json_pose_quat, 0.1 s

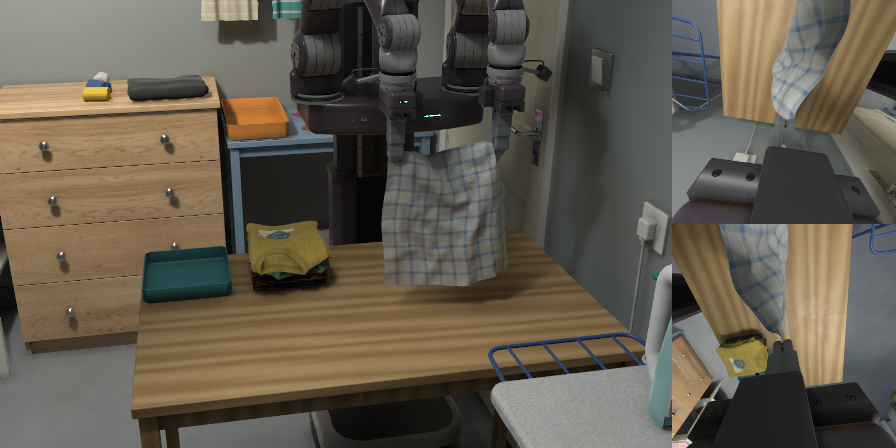R 478 -111 346, -1 -1 -100, 100 -1 -1, 2. L 481 103 348, -1 0 -100, -100 0 1, 2. Base. Camera 1879 -498 792, -91 17 -38, 19 98 -1
{"right": {"position": [0.478, -0.111, 0.346], "rotation": [0.000, 0.711, 0.703, -0.006], "gripper": 0.002}, "left": {"position": [0.481, 0.103, 0.348], "rotation": [0.000, 0.706, -0.708, -0.003], "gripper": 0.002}, "base": [0.000, 0.000, 0.000]}

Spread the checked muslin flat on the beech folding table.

{"right": {"position": [0.478, -0.108, 0.346], "rotation": [0.001, 0.711, 0.703, -0.006], "gripper": 0.006}, "left": {"position": [0.480, 0.105, 0.348], "rotation": [0.001, 0.706, -0.708, -0.002], "gripper": 0.006}}
